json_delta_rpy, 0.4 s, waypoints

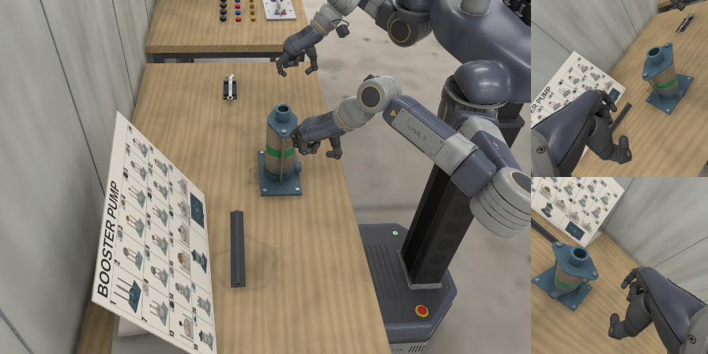R 411 -130 264, 0 0 -100, 99 10 1, 34, tips 14 14 113, 15 82 115, 6 44 72, -10 41 62, -22 39 56. L 404 199 254, -1 -1 -100, -91 41 0, 32, tips 15 -14 108, 16 -79 109, 6 -43 74, -10 -40 66, -21 -39 59. Base. Camera 588 984 959, -6 -71 -70, -100 7 2

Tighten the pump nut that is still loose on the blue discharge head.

{"right": {"position": {"x": -31.4, "y": -40.5, "z": 19.1}, "rotation": {"roll": -0.1, "pitch": 0.3, "yaw": -1.4}, "grip": 0.41, "thumb": {"thumb_x": 0.8, "thumb_y": -5.3, "thumb_z": 3.0}, "index": {"index_x": 0.0, "index_y": 2.0, "index_z": 0.9}, "middle": {"middle_x": -0.5, "middle_y": -0.4, "middle_z": 2.0}, "ring": {"ring_x": 0.0, "ring_y": -0.1, "ring_z": 2.5}, "little": {"little_x": 0.8, "little_y": -0.1, "little_z": 2.9}}, "left": {"position": {"x": -0.1, "y": 0.2, "z": -0.3}, "grip": 0.34, "thumb": {"thumb_x": -0.1, "thumb_y": 0.2, "thumb_z": 0.0}, "index": {"index_x": 0.5, "index_y": 0.5, "index_z": -0.4}, "middle": {"middle_x": 0.0, "middle_y": 0.0, "middle_z": 0.1}, "ring": {"ring_x": -0.1, "ring_y": 0.2, "ring_z": -0.5}, "little": {"little_x": 0.3, "little_y": 0.0, "little_z": 0.0}}, "base": {"forward": 0.1, "left": 0.2, "turn_left": 0.0}}
